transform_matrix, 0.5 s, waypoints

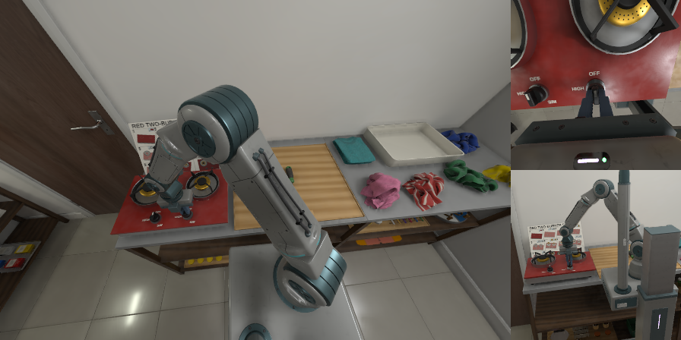R 328 400 122, -1 0 -100, 1 -100 0, 11. Base. Camera -1 144 759, 63 -6 -78, -9 -100 0
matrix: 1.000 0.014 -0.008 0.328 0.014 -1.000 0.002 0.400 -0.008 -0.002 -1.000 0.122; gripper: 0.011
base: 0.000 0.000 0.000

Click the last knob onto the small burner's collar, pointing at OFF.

matrix: 1.000 0.014 -0.007 0.328 0.015 -1.000 0.002 0.400 -0.007 -0.002 -1.000 0.110; gripper: 0.000
